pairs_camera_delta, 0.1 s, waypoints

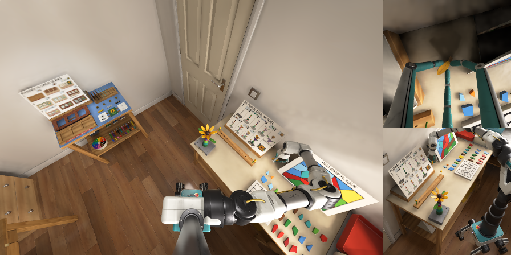R 743 285 1115, 22 52 82, -11 85 -51, 20, tips 0 -18 200, 13 8 199, -14 9 199. Base. Camera 1155, -1 -49 -87

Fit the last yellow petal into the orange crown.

position x=-56 y=+35 z=-50 rotation rx=-0.2 ry=-0.3 rz=+0.1 grip=-15 thumb thumb_x=+0 thumb_y=+9 thumb_z=-3 index index_x=+0 index_y=-5 index_z=-1 middle middle_x=+0 middle_y=-5 middle_z=-2 | base forward=+0 left=+1 turn_left=+0.0
